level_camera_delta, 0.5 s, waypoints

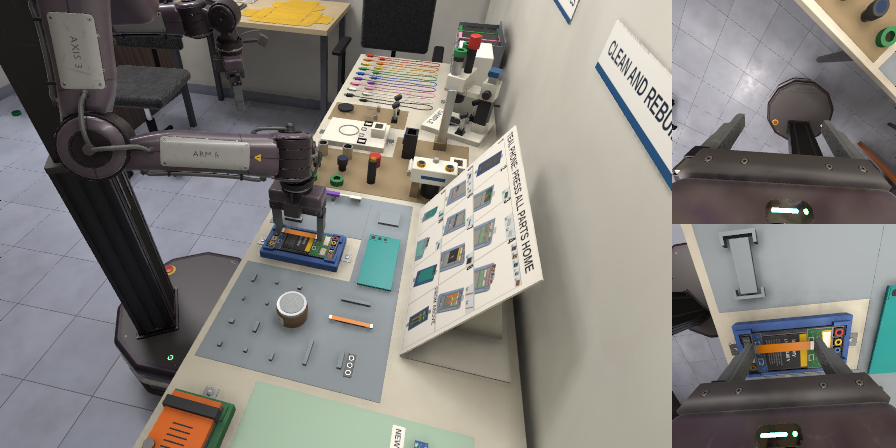R -68 609 640, 0 100 0, 97 0 -25, 85. L -265 489 1050, 0 100 0, 31 0 -95, 110. Base. Camera 652, 1 68 74, 100 -2 0

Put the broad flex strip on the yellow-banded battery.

R500504500499500500498 L500500500500500500500 B500500500
